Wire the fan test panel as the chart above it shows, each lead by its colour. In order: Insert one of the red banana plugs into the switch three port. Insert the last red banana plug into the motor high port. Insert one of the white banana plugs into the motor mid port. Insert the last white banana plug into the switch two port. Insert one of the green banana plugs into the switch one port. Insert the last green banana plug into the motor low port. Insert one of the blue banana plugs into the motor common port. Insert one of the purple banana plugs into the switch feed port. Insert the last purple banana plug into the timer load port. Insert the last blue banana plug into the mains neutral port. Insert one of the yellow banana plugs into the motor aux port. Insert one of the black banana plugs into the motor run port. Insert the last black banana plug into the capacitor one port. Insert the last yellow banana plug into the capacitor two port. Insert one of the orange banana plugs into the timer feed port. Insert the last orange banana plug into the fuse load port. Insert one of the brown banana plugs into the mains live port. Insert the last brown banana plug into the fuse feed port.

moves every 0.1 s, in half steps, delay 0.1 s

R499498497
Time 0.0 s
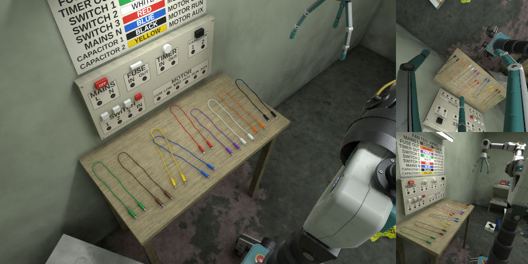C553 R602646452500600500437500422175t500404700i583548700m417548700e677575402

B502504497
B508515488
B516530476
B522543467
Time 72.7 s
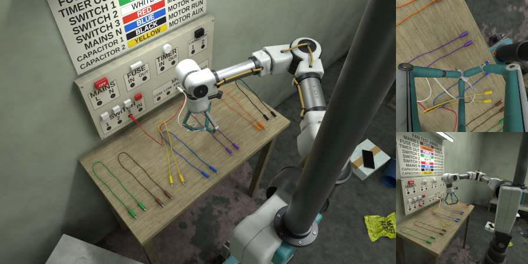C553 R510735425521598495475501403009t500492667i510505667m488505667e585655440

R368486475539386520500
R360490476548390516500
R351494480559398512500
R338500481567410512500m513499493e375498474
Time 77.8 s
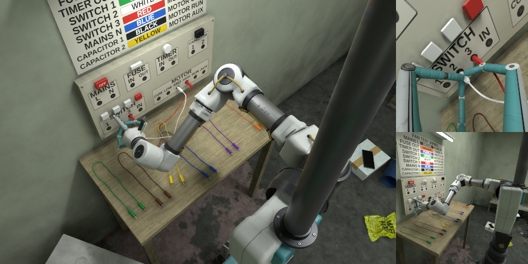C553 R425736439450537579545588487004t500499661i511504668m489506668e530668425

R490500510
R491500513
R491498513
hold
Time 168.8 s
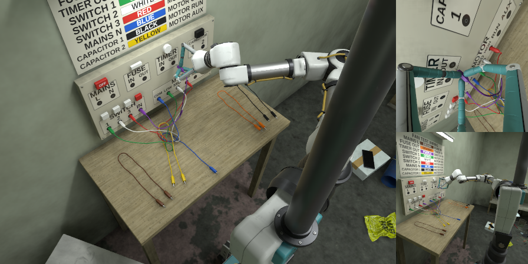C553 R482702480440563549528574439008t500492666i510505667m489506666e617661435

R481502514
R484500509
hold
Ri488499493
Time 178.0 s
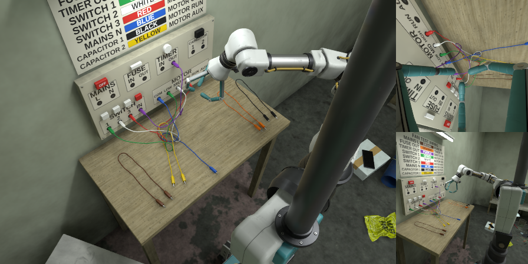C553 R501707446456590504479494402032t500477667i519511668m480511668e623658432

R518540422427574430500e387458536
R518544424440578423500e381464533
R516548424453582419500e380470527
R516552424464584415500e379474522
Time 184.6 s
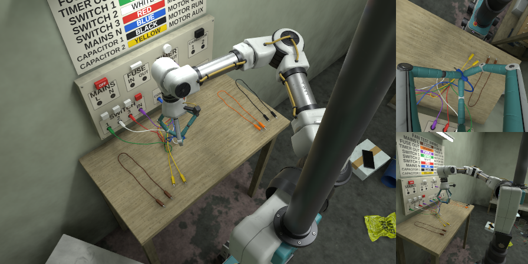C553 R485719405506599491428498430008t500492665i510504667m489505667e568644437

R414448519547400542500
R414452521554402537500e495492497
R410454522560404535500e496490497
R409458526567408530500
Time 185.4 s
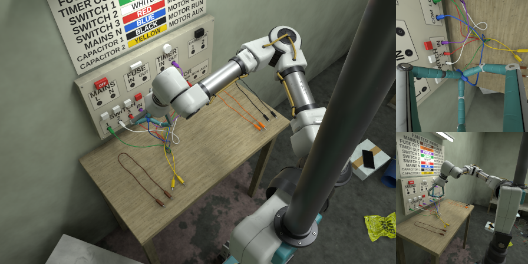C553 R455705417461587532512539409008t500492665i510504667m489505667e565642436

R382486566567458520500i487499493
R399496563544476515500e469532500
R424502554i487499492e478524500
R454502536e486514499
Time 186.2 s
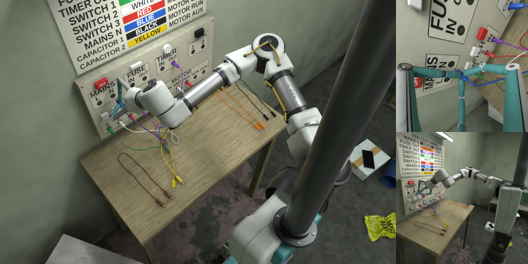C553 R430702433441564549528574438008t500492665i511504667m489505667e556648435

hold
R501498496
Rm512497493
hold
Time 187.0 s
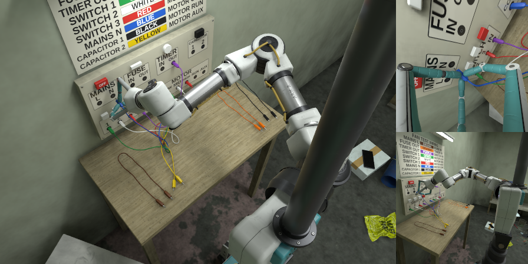C553 R430702433440563550527574439008t500492665i510504667m489505667e556648435

hold
R498498500
R493498507
R487500516500502498500
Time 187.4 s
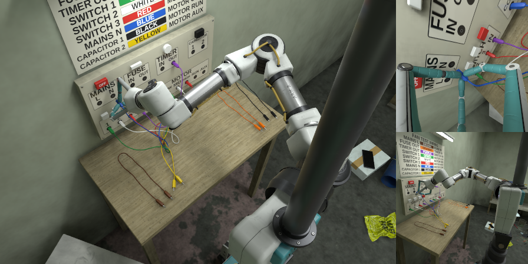C553 R430702433440563550527574439008t500492665i510504667m489505667e556648435

R482502517
R483502513
hold
R494498501
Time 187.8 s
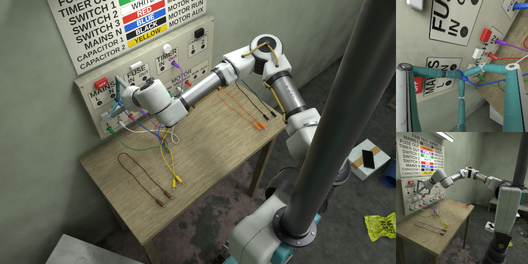C553 R428703435441564550527574438008t500492665i510504667m489505667e554649434

R498498500
R500498500
R500496500502502502500i487499493
R500492500507504506500
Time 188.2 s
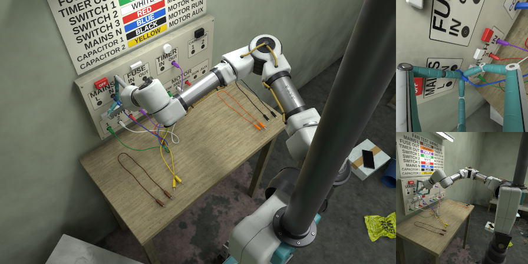C553 R427703436441563550527574438008t500492665i510505667m489505667e554649434

R500492500518506514500
R500492498527508520500
R500492498534510525500t500503496i490496494m510495494
R498494498533510527500e480530498
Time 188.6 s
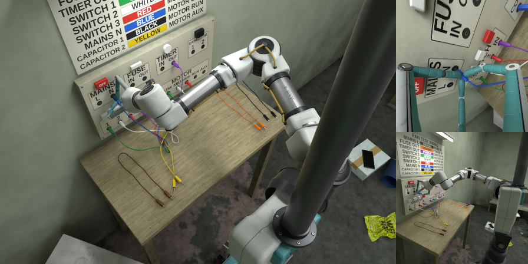C553 R427702437439555557520581444008t500492666i510505667m489506667e553652435

R499496496526506522500t500502498m510495495
hold
hold
hold
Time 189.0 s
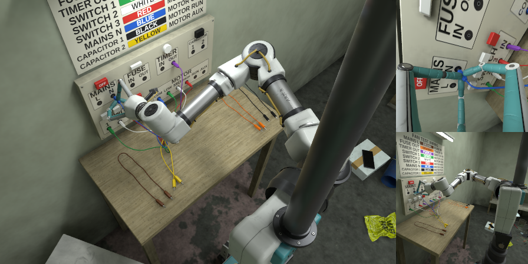C553 R427700437436540566509589455006t500494663i511503667m489504666e551655434

hold
R498496498
Rt500502498i488496493m512496494
Rt500504498i486495493m513495493
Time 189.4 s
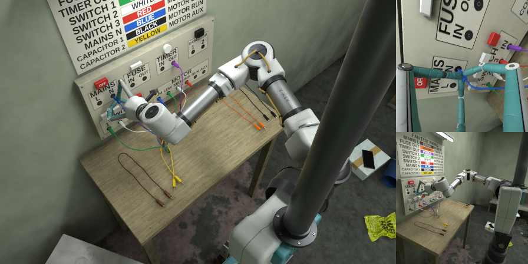C553 R427700437436539566509589456006t500495663i511503667m489504666e550655434

R496494497t500504498m514495493
R496494501i486495492
R493496503
R491496506i485495492
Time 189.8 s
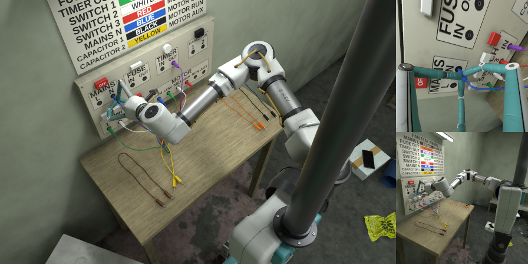C553 R427700437436539566509589456005t500496662i511503667m489504666e550654434

R490498510
R489498512t500502499
R489498514
R490498510
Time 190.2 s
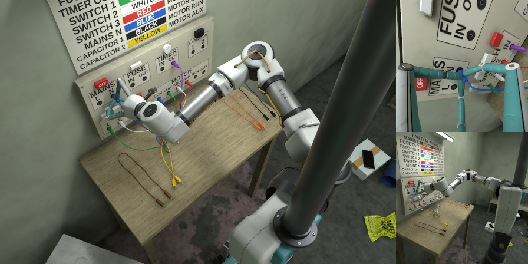C553 R426700439436539566509589456005t500496662i511503667m489505666e550655434

R487498512
R488500510t500501500
R490500510
R492500511m514494493
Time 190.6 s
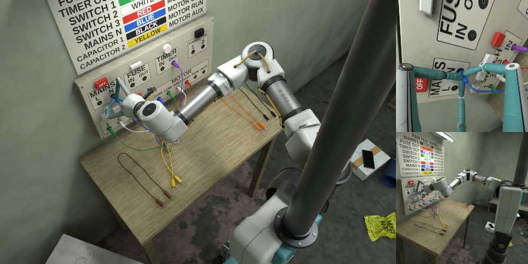C553 R425700440436539566509589456005t500497661i511504667m489505666e550655434

R492498511t500500501
Ri485495491
hold
hold
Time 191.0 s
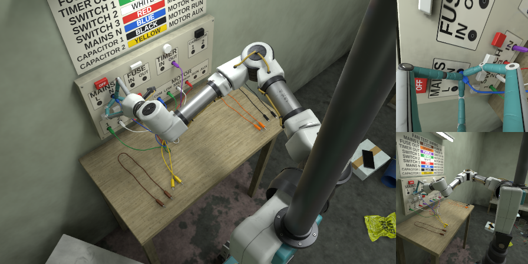C553 R424700440436539566509589456005t500496661i511504666m489505666e550655434

hold
hold
hold
R500498500i488496494m511496495
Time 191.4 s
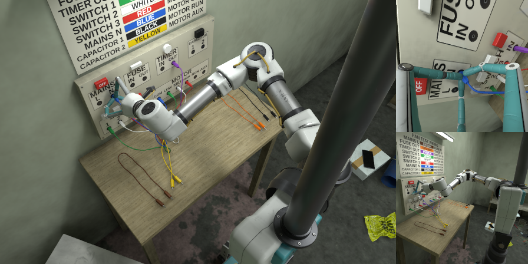C553 R424700441436539566509589456005t500496662i511503667m489505666e550655434

R503498496502502500500i496499498m504498498
R508498491511502508500t500499500i501500500m500500501
R514500482521502517500t500498500i501501500m499500500
R519502475530504524500t500497500i502501500m499501500
R521504469533504527500t500497500i502502500m499502499
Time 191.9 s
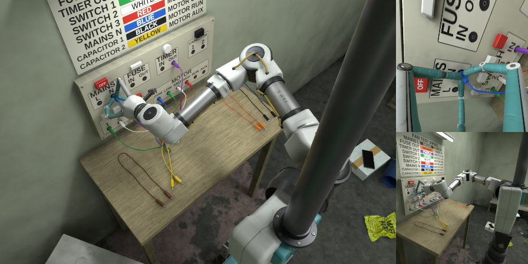C553 R426700440435529570502593463009t500494662i512504667m487505667e549658434

R518504473535504530500t500497500i502502500m498502499
R513502478533504529500
R507500485524502521500t500496502i501501500m499501500
Rt500495504i500502500m500501501
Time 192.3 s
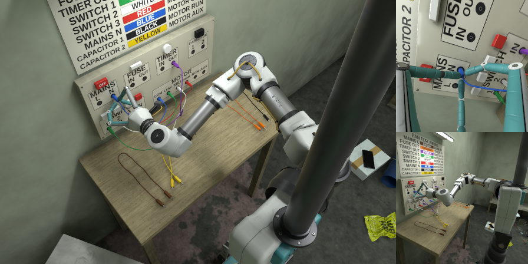C553 R428699437434510574489597478014t500491662i514506667m485507666e546664434

R502498492507500506500t500495504
Rt500496503
hold
Rt500499501
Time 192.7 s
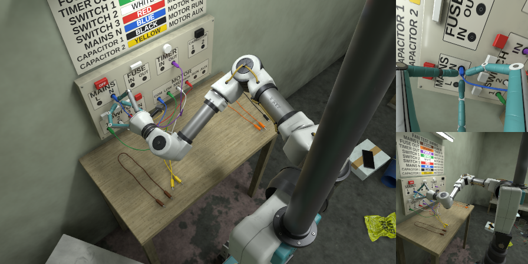C553 R428699436433504574485597482019t500484667i514508667m485508667e545667433

Rt500502501i498499501m502499501
R500498498t500504500i496498500m504498500
R500498500t500505500i496498500m504498500
Rt500505500i495498500m505498500
Rt500505500i496498500m504498500
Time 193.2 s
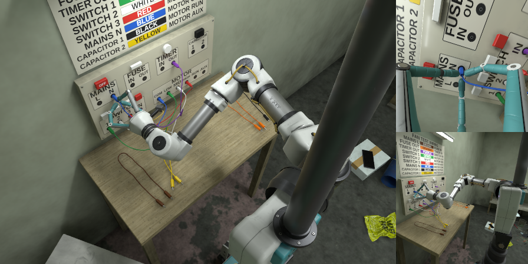C553 R428699436433504574485597482010t500489667i510506667m489506667e545667433

R498496498t500505500i496498500m504498500
R498494500t500505500i496497500m504498500
R497494504t500505500i496498500m501500500
R494496509t500504497i495497497m506497497
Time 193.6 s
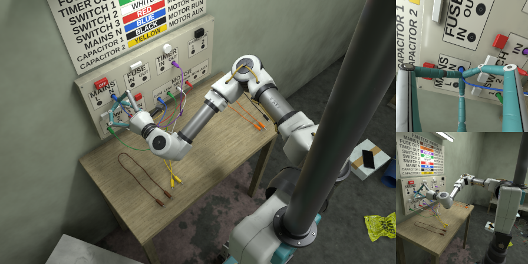C553 R428699436433504574486597482002t500494668i507504668m493504668e545667433

R491496514t500504497i494496497
R490498520t500504497i494496497m507496497
R488496518i493496497m507496497
R486494518t500505498i492495497m508495497
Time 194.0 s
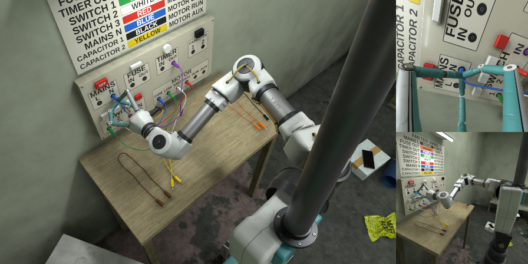C553 R428698437433504574486597482002t500495667i507504667m492505667e545667433

R485496515t500506497i492494496m509494496
R485498515
R487500516t500507497i490493496m510493496
R489502516
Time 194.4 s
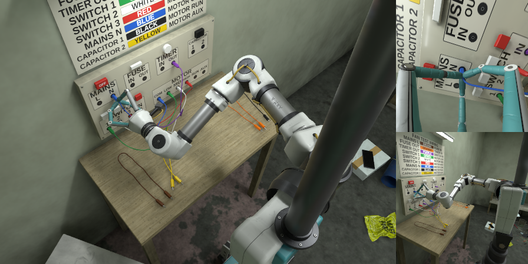C553 R427698437433504574486597482002t500495665i507505666m492505666e545667433

Rt500508496i489492495m512493495
hold
Rt500509495i487492494m513492494
hold
Rt500511495i486491493m515491493
hold
R491500516i485491493
R493500513t500505497i491494496m509494496e502492500
R498500508t500492500i503501500m497501500
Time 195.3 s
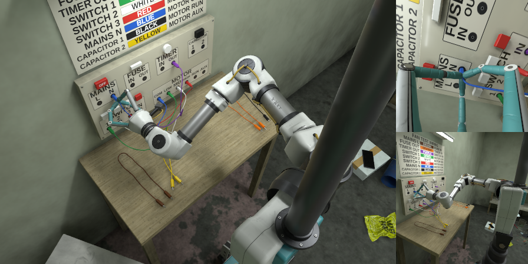C553 R427698437433504574485597482002t500495665i507505665m492505666e545667433

R499500504t500484502i512506502m489506502
R502498500t500482503i514508503m487508503
R506496491t500489502i510506502
R511494486t500497501m497502501
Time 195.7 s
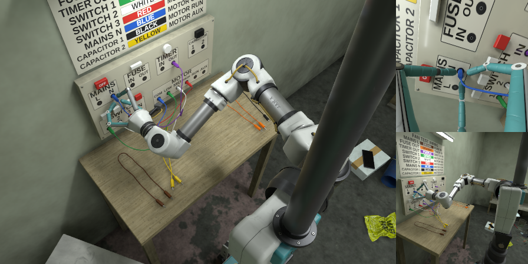C553 R427699438433504575485597482033t500477667i519511667m480511668e545666433

R522488474496500497500
R537482457488500489500t500501500m501500500
R561476431469500473500e533458511
R580478410448500457500e544438513
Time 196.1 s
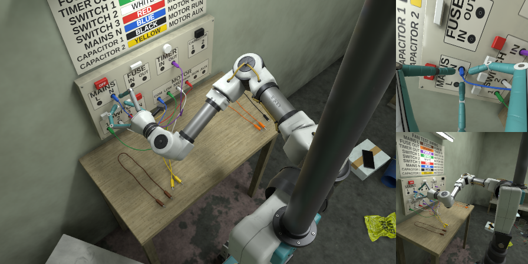C553 R431698435434508574488597479033t500477668i520511667m480512668e546665434

R587486401432498441500e547424510
R589502402422498433500
R584516407411504437500
R579528414403516444500
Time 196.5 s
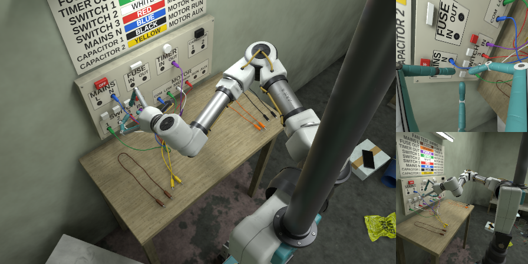C553 R444699421442551564515584447033t500477668i520512667m480512668e552655435

R574536419399532453500
R568544426400546459500
R563548431406560462500e500512502
R557554438414570462500e492520500
